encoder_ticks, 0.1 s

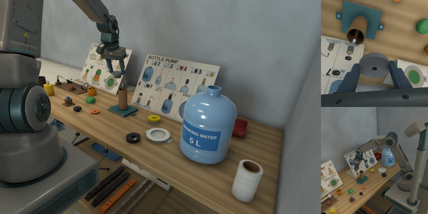R joints -41 20 -23 106 12 38 -8, 556 195 200, 28 9 -96, -33 94 -1, 53. Torso joints 427. Base. Camera -71 -474 429, 76 49 -42, 56 -83 5
1581,2279,1781,3256,2184,2486,1962,53,427,0,0,2048

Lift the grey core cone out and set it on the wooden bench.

1557,2339,1801,3175,2189,2508,1986,44,427,0,0,2048
